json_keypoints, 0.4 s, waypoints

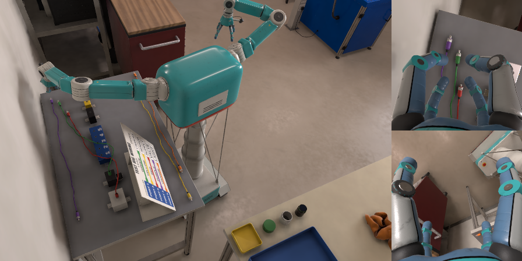R 283 -392 318, 0 0 -100, 0 100 0, 126, tips 0 -73 123, 72 0 123, 0 72 123, -72 0 123. L 541 657 174, 47 3 -88, 67 -66 34, 38, tips 0 26 123, 25 0 123, 0 -26 123, -26 0 123. Base. Camera -940 757 1419, 48 -39 -78, -57 -82 6
{"right": {"points": [282.9, -392.0, 438.0, 282.7, -465.0, 317.9, 282.7, -318.9, 318.0], "thumb": [0.0, -72.6, 123.2], "index": [72.4, 0.0, 123.3], "middle": [0.0, 72.4, 123.3], "ring": [-72.4, 0.0, 123.3]}, "left": {"points": [484.1, 653.2, 279.7, 560.2, 637.5, 183.7, 521.0, 675.8, 164.1], "thumb": [0.0, 25.6, 123.2], "index": [25.4, 0.0, 123.0], "middle": [0.0, -26.1, 123.1], "ring": [-26.1, 0.0, 122.9]}, "base": [0.0, 0.0, 0.000]}

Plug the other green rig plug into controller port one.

{"right": {"points": [282.9, -392.0, 437.9, 282.8, -465.0, 317.9, 282.8, -318.9, 317.9], "index": [72.3, 0.0, 123.3]}, "left": {"points": [473.9, 659.5, 145.9, 568.6, 633.4, 70.9, 539.8, 676.2, 42.7], "thumb": [0.0, 25.1, 122.9], "index": [24.8, 0.0, 122.7], "middle": [0.0, -26.1, 123.0], "ring": [-26.2, 0.0, 122.8]}, "base": [0.1, 0.0, 0.000]}
